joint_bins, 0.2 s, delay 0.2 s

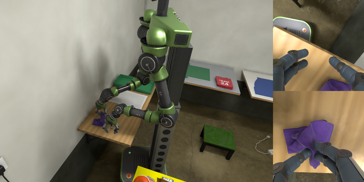R joints -34 -6 93 -24 -62 -136, 406 -42 894, -11 -2 -99, -99 7 11, 1, tips 0 -21 144, 12 -2 145, -12 -3 145. L joints -26 -30 113 -26 -50 -139, 315 150 912, 1 0 -100, 100 9 1, 40, tips 0 29 145, 12 -28 147, -12 -28 146. Torso joints 815. Base. Camera 191 1087 1959, -4 -82 -57, -100 0 7

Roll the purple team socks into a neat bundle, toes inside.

133 140 105 135 138 118 0 128 128 128 128 128 128 128 128 128 128 128 128 128 128 128 81 128 128 128 128 128 128 128 128 128 128 128 128 128
